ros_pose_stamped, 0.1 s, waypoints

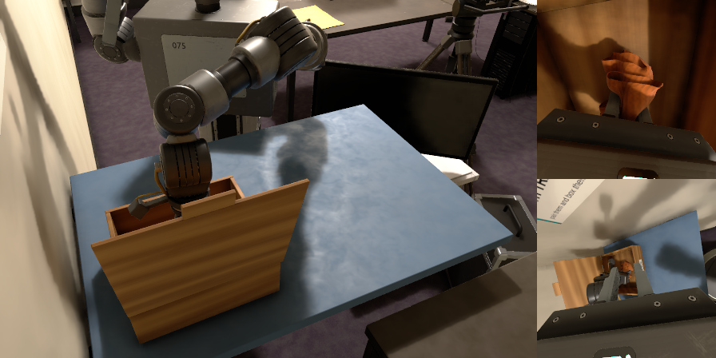R 481 -63 361, 58 -11 -81, -76 -45 -48, 26. L 657 91 25, 8 -3 -100, -98 -20 -7, 18. Base. Camera 1138 285 652, -75 -9 -66, -12 99 0
right_pose: {position: {x: 0.4806, y: -0.0626, z: 0.3614}, orientation: {x: -0.800, y: 0.513, z: -0.289, w: 0.113}}
right_gripper: {position: 0.0264}
left_pose: {position: {x: 0.6572, y: 0.0907, z: 0.0253}, orientation: {x: -0.774, y: 0.632, z: -0.039, w: 0.016}}
left_gripper: {position: 0.0184}
base: {forward: 0.0000, left: 0.0000, turn_left: 0.000}

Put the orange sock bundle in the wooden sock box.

right_pose: {position: {x: 0.4794, y: -0.0625, z: 0.3622}, orientation: {x: -0.800, y: 0.513, z: -0.289, w: 0.114}}
left_pose: {position: {x: 0.6573, y: 0.0898, z: 0.0239}, orientation: {x: -0.774, y: 0.631, z: -0.044, w: 0.018}}
left_gripper: {position: 0.0546}
base: {forward: 0.0001, left: 0.0000, turn_left: -0.001}
